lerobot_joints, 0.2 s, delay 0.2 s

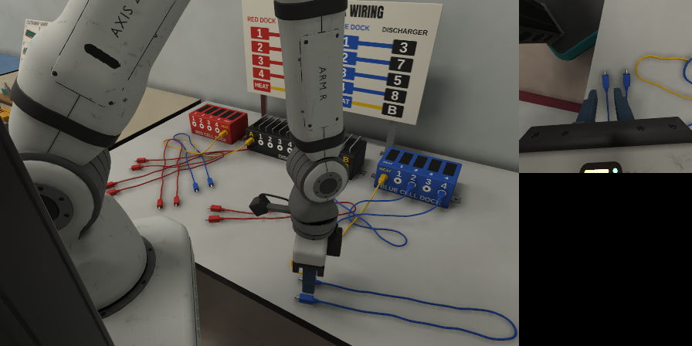R joints 89 34 142 -2 5 -151, 67 -320 826, 0 1 -100, 90 -43 -1, 26. Torso joints 533. Base. Camera -309 -173 1316, 82 -15 -56, -21 -98 -4
{"j1.pos": 88.6, "j2.pos": 33.7, "j3.pos": 141.5, "j4.pos": -1.8, "j5.pos": 5.1, "j6.pos": -151.3, "grip.pos": 24, "t1.pos": 532.9, "forward.pos": 0.0, "left.pos": 0.0, "turn_left.pos": 0.0}

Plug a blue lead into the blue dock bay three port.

{"j1.pos": 88.4, "j2.pos": 37.5, "j3.pos": 140.9, "j4.pos": -3.8, "j5.pos": 1.9, "j6.pos": -148.5, "grip.pos": 24, "t1.pos": 532.9, "forward.pos": -0.1, "left.pos": 0.0, "turn_left.pos": 0.0}
